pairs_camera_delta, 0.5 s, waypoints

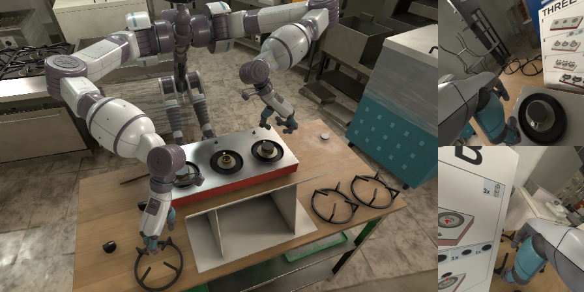R -167 274 763, 2 71 71, -43 64 -63, 36, tips 21 19 153, 22 97 155, 8 54 93. L 229 -60 1010, 2 71 70, -93 -24 28, 27, tips 24 -25 133, 25 -91 135, 8 -54 93. Base. Camera 817, -2 -71 -70

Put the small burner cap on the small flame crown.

R: position x=+0 y=+4 z=+2 rotation rx=-0.5 ry=+0.1 rz=-0.1 grip=+1 thumb thumb_x=+0 thumb_y=+0 thumb_z=+0 index index_x=+0 index_y=+0 index_z=+0 middle middle_x=+0 middle_y=+0 middle_z=+0 | L: position x=+161 y=-31 z=+68 rotation rx=-0.1 ry=+0.0 rz=-0.2 grip=+1 thumb thumb_x=+0 thumb_y=+0 thumb_z=+1 index index_x=+0 index_y=-1 index_z=+0 middle middle_x=-1 middle_y=+0 middle_z=-1 | base forward=+0 left=+0 turn_left=+0.0
